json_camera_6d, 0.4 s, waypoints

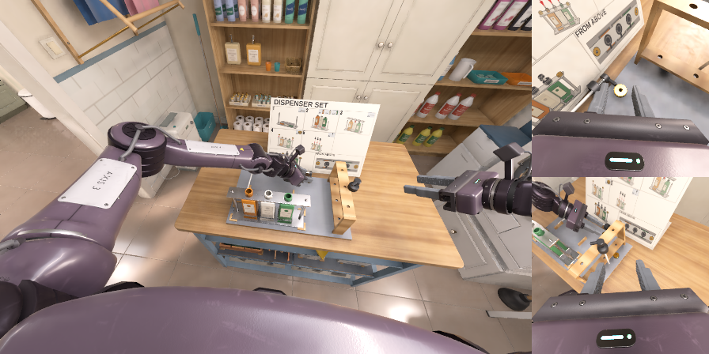R 394 19 463, -41 -11 91, 85 -42 33, 50. L 169 -6 729, 71 17 68, 38 73 -57, 38. Base. Camera 1510, 0 -61 -79
{"right": {"position": [0.394, 0.019, 0.463], "rotation": [-0.343, -0.901, -0.265, 0.847, -0.419, 0.327], "gripper": 0.050}, "left": {"position": [0.169, -0.006, 0.729], "rotation": [0.597, -0.661, -0.455, 0.375, 0.731, -0.570], "gripper": 0.038}, "base": [0.000, 0.000, 0.000]}

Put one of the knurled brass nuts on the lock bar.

{"right": {"position": [0.393, 0.019, 0.462], "rotation": [-0.343, -0.901, -0.265, 0.847, -0.419, 0.327], "gripper": 0.050}, "left": {"position": [0.180, 0.009, 0.754], "rotation": [0.593, -0.662, -0.459, 0.379, 0.732, -0.566], "gripper": 0.038}, "base": [0.000, 0.000, 0.000]}
